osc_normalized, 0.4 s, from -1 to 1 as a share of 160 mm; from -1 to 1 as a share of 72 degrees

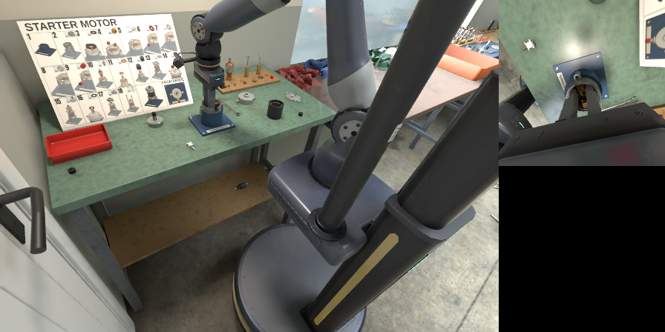R 445 221 927, -1 0 -100, 100 5 -1, 18. Base. Camera -227 519 1353, 59 -43 -69, -51 -85 9

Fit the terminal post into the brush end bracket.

[-0.001, -0.003, 0.083, 0.000, 0.000, 0.000, 0.67, 0.000, 0.000, 0.000]
